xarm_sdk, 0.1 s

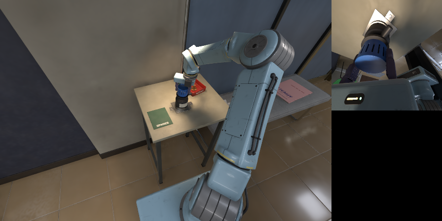R 566 -172 129, 0 0 -100, -63 -78 0, 56. Base. Camera 14 158 680, 62 -23 -75, -35 -94 0
arm.set_servo_cartesian([566.0, -172.5, 129.4, -180.0, -0.1, -39.0])
arm.set_gripper_position(664)
base.move(0.0, 0.0, 0.0)

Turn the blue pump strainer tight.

arm.set_servo_cartesian([565.7, -173.4, 129.4, -180.0, -0.1, -39.5])
arm.set_gripper_position(546)
base.move(0.1, 0.0, 0.0)
